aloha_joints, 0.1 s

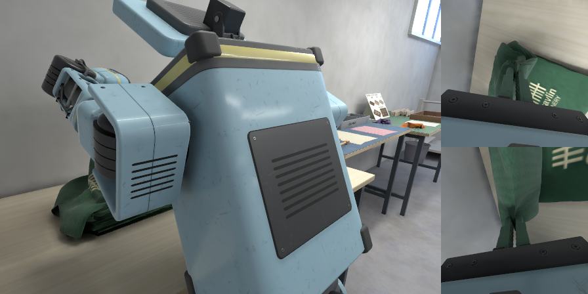R joints 141 6 -114 106 -66 26 85, 394 154 226, 1 63 -78, 5 -78 -62, 6. L joints 132 8 -116 64 93 -96 -126, 619 161 226, 11 48 -87, 9 -88 -47, 7. Torso joints 432. Base. Camera -353 387 484, 74 -61 -29, -63 -77 2
[2.305, 0.139, -2.029, 1.119, 1.627, -1.675, -2.205, 0.06, 2.469, 0.101, -1.989, 1.845, -1.151, 0.449, 1.491, 0.06, 0.432, 0.000, 0.000, 0.000]

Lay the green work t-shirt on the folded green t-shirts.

[2.283, 0.116, -2.023, 1.099, 1.621, -1.664, -2.193, 0.04, 2.480, 0.106, -2.018, 1.865, -1.165, 0.443, 1.509, 0.05, 0.432, 0.000, 0.000, 0.000]
